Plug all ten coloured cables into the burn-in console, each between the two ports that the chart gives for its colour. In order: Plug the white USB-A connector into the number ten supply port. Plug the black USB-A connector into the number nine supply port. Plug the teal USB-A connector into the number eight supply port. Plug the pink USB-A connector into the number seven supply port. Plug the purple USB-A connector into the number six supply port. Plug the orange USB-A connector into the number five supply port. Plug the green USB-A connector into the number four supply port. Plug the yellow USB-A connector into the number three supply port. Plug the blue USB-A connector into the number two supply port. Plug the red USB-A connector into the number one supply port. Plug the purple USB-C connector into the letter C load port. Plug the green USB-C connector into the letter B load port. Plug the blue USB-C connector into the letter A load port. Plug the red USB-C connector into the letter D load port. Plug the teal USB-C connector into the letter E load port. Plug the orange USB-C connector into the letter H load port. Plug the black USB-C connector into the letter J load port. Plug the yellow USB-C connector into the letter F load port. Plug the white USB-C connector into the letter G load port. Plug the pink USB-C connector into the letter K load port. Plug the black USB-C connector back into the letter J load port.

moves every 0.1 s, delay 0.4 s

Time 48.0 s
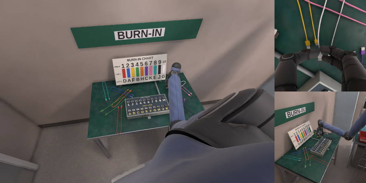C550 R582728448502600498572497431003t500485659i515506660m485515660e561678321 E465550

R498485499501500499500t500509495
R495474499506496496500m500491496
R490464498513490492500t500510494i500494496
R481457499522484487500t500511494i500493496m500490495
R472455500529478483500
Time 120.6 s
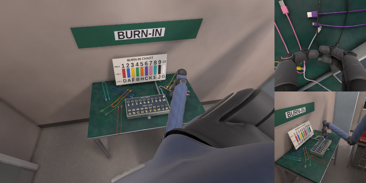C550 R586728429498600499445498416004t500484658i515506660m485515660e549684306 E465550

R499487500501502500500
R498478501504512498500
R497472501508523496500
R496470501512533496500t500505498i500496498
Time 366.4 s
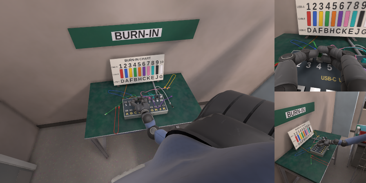C550 R503713410476534591597507523001t500484660i515501658m485513661e604677256 E465550

R499502499499499500500
R499502498500500500500
R499503498500502500500
R499503498
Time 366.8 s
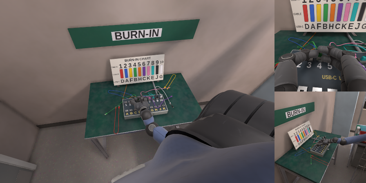C550 R503714410479544587598508519001t500484659i515501658m485514662e601678257 E465550

R499503499500500500500
R499503499
hold
hold
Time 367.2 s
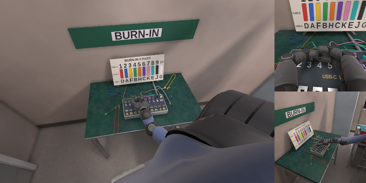C550 R502714410480544588598509518001t500484659i515501658m485514662e600679257 E465550

hold
hold
R499503499
hold
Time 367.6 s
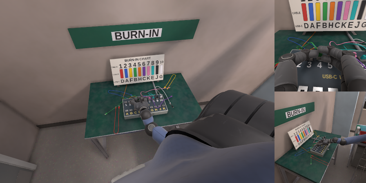C550 R503714410480544587598509519001t500484659i515501658m485514662e601679257 E465550

R499504499
hold
R499505499
hold
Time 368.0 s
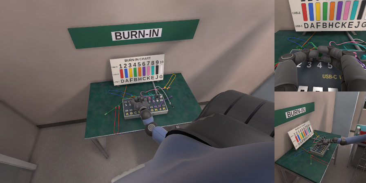C550 R503714410480544587598509519001t500484659i515501658m485514662e601679257 E465550

R499505499
R499505499
hold
hold
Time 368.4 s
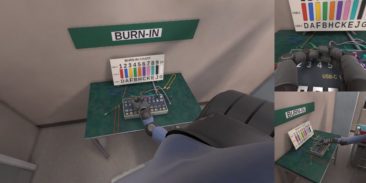C550 R503715410480544587598509519001t500484659i515501658m485514662e600679257 E465550

hold
hold
hold
hold
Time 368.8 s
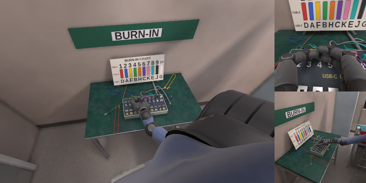C550 R503715410480544587598509519001t500485659i515502658m485514662e600679257 E465550

hold
hold
hold
hold
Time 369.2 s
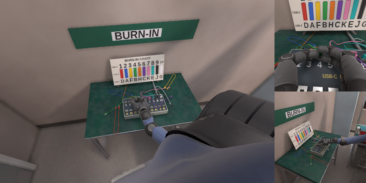C550 R503715410480544587598509519001t500485659i515502658m485514662e600679257 E465550

hold
hold
hold
hold
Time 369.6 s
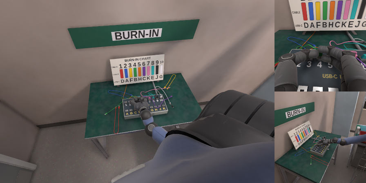C550 R503715410480544587598509519001t500485659i515502658m485514662e600679257 E465550

R499503499500501499500e500500503
R499503500e497501502
R499503500500502500500e494503500
R499503500500502500500
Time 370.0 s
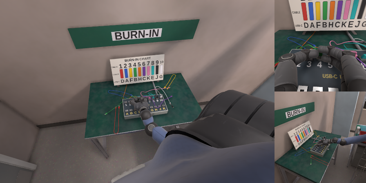C550 R503715410480544587598509519001t500485659i515502658m485514662e600679257 E465550

hold
hold
R499504500
hold
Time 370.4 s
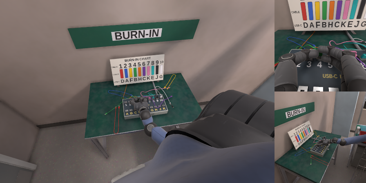C550 R503715410482544588598509516001t500485658i515502659m485514662e599680257 E465550

hold
R499501500t500513493i500493496m500485493
R499499500t500514492i500492495m500485492
Rt500510494i500498497m500489493
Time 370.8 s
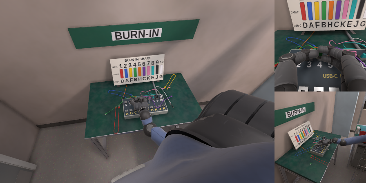C550 R503715410482544588598508516001t500485658i515502659m485514662e598680257 E465550

Rt500501498i500509500m500497496
Rt500496501i500516502m500503498
Rt500494501i500516502m500504498
Ri500515503m500504499
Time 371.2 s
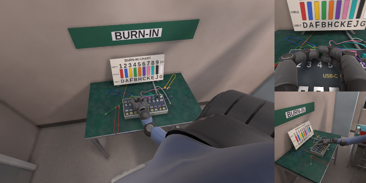C550 R503715410482545588598508516001t500485658i515502659m485515662e598680257 E465550

Rt500497500i500513503
Ri500506502m500501500
R500497499i500503501
R500493498m500499500
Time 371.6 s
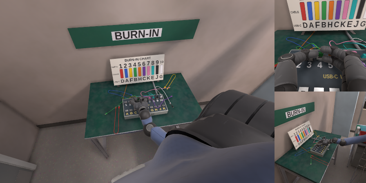C550 R502715410482544588598508516012t500481659i515514658m485518660e598680257 E465550

R501488498501501499500t500501500
R500482497506503495500i500499500
R497480497510506491500i500497500
R495487499511508490500
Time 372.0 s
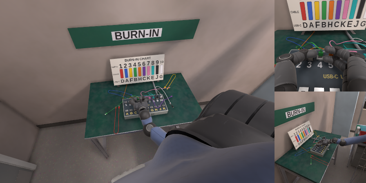C550 R503715410482544588598508516019t500479659i515521660m485519660e598680257 E465550

R493496500510507491500e467510498
R492500502
R493500502502502498500
hold
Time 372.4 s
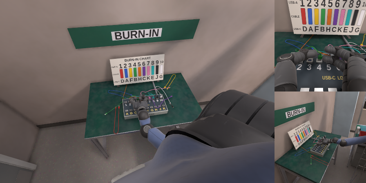C550 R502708410490537592599499511017t500480659i515520660m485518660e588683253 E465550

R499499499
hold
hold
R500499499
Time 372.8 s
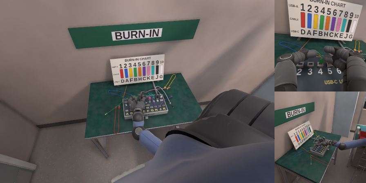C550 R500708411497531595599492506016t500480659i515519660m485518660e582685254 E465550

R500501501
R501503502
R501504501
R500504499
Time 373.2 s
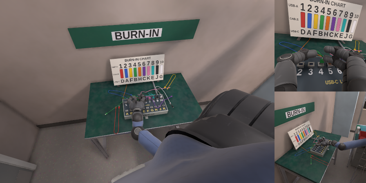C550 R500708411497531595599492505016t500480659i515519660m485518660e582685254 E465550

R499502498m500501501
R498501497
R498502496m500501501
R498502496m500500501
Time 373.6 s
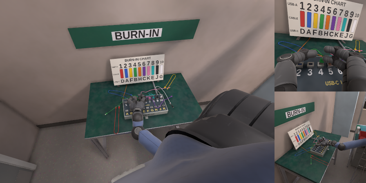C550 R500710412498531595600492505016t500480659i515519660m485518659e582685255 E465550

R497504496
R497506496
R498508496
R498510496m500496499
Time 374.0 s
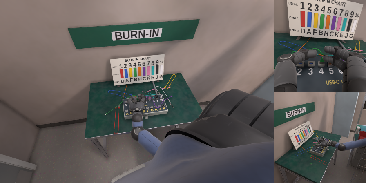C550 R500710411498531595599491505017t500480659i515519660m485520660e581685254 E465550

R498512496m500495499
Rm500494499
R499500500500500500500m500493498
Rm500492498
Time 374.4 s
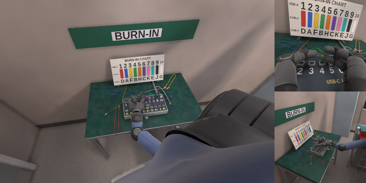C550 R499710411498530595599491505018t500480659i515519660m485523661e581686255 E465550

Rm500492498
Rm500494498
Rm500494498
hold
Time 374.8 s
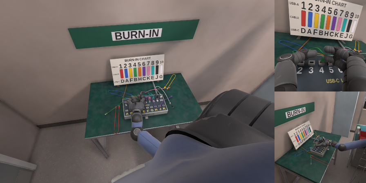C550 R499710411498530595599490505017t500480659i515519660m485520661e580686254 E465550

hold
R501497499m500499500
R503494499m500501500
R503494499m500502501
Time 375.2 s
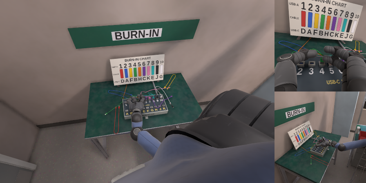C550 R499710411498530595599490505014t500480659i515519660m485515659e580686254 E465550

Rm500504501
R500498499
hold
hold
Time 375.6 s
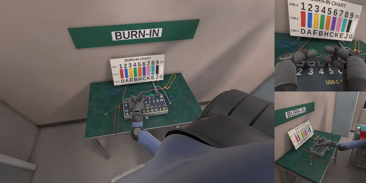C550 R500709411498530595599490505014t500480659i515519660m485515659e581685253 E465550

hold
hold
R498499500500500501500
R496500500
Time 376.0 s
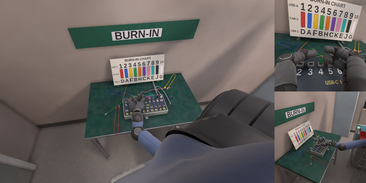C550 R500709411498530595599491505016t500480659i515519660m485518660e581685254 E465550

R497501500
R499501499
R500501499
R500501499
R500501499499500500500
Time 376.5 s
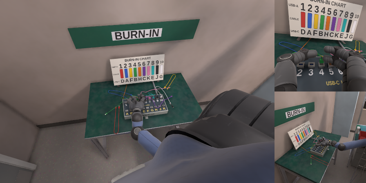C550 R499709411497530595599491505016t500480659i515519660m485518660e580686254 E465550

Rm500501501
R500498499500500500500
hold
hold
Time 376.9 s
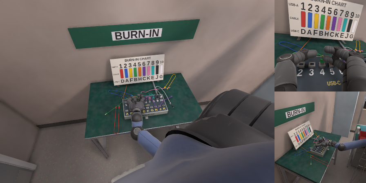C550 R499710412498530595599491505016t500480659i515519660m485518659e580686254 E465550

hold
hold
hold
R499499498
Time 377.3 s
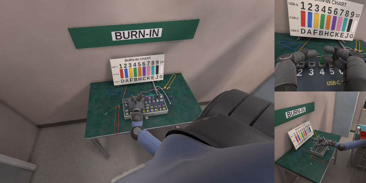C550 R499710412498531595599491505016t500480659i515519660m485518660e580686254 E465550

R499500498
R499501497500500501500
R500501497
R500502497
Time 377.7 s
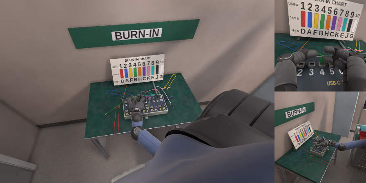C550 R499710412498531595599491505016t500480659i515519660m485519660e580686254 E465550

R500502497
R500502497
R500503497m500499500
hold
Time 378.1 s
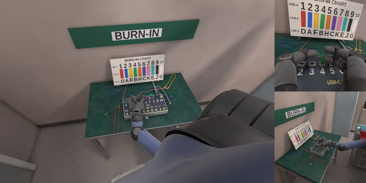C550 R499710411497531595600492505017t500480659i515519660m485519660e580686254 E465550

hold
R499502498
hold
Rm500499500
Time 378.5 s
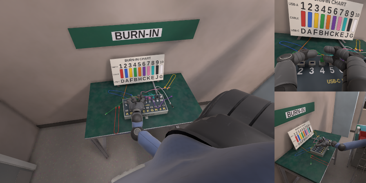C550 R499710411497531595600492505016t500480659i515519660m485519660e580685253 E465550

hold
R500503499
hold
R499504499
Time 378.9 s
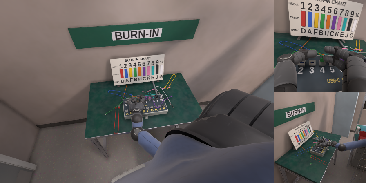C550 R499710411497531595600492505016t500480659i515519660m485519660e580685253 E465550

R499505499
R499506499
R499504499
R499504499
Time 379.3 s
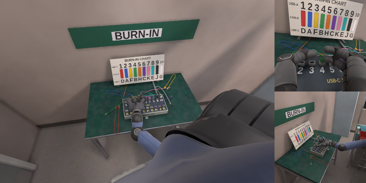C550 R499710411497531595600492505016t500480659i515519660m485519660e580686253 E465550

Rm500499501
R499505498
R499506498
hold
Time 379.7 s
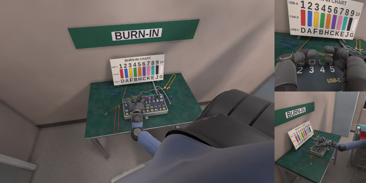C550 R499711411497531595600492505016t500480659i515519660m485519660e580685253 E465550

R499506499
Rm500498501
hold
hold
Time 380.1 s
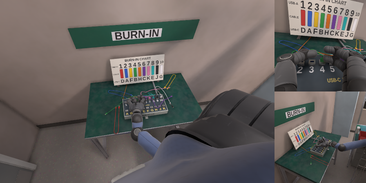C550 R499711411498531595600492505017t500480659i515519660m485519660e580686253 E465550

R499503499
R499499499
R501496498
R503493497
R502493497
R501496497m500501499
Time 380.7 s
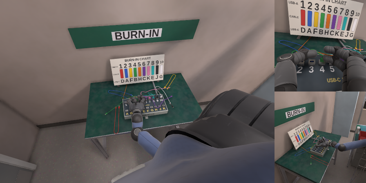C550 R499711411498531595600492505016t500480659i515519660m485518660e580685253 E465550

hold
hold
R500495495t500497500i500503500m500504500
R500489490t500493500i500507500m500507500
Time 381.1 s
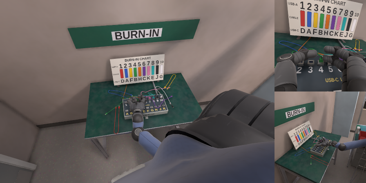C550 R500710410497531595600492505016t500480659i515519660m485517661e581685252 E465550

R500479483e506497490
R501470477501499500500e509496487
R507462478m500502500e515494486
R515459484501498500500
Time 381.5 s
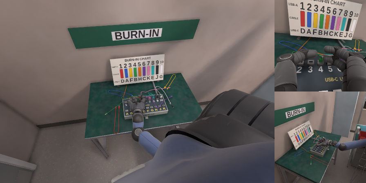C550 R500709409497531595600492505019t500479659i515520660m485520660e582685250 E465550

R528462501502496500500
R540468516503495500500
R545475527502494500500e570473530
R546480531501494500500e573467536
